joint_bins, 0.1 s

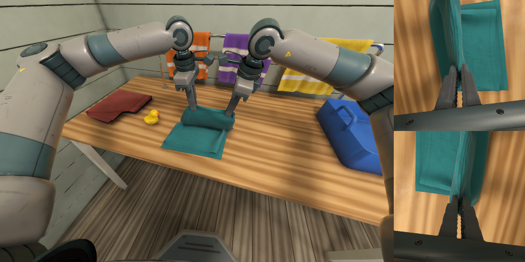R joints 97 32 -75 111 -86 95 2, 573 -84 170, 15 15 -98, 97 -21 12, 7. L joints 102 27 -83 101 99 -91 -26, 600 60 169, 9 -13 -99, -98 18 -12, 8. Torso joints 564. Base. Head 5 45. Camera 137 6 491, 70 6 -71, 9 -100 0

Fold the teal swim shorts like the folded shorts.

127 128 127 136 124 127 136 12 127 131 127 138 124 131 135 8 128 128 128 128 128 128
